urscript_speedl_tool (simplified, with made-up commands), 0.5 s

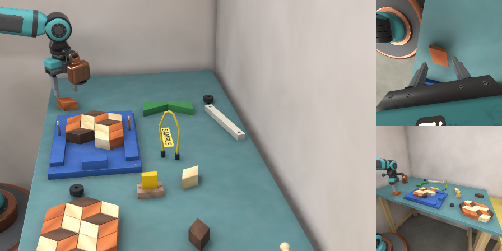R -425 688 1672, 1 100 0, 75 -1 66, 60. Base. Camera 757, 0 44 90, 100 0 0

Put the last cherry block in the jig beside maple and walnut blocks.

speedl(in_tool([0.005, 0.001, 0.003, 0.00, 0.00, 0.00]), a=5)
rq_move(117)
set_base([0.000, 0.000, 0.000])
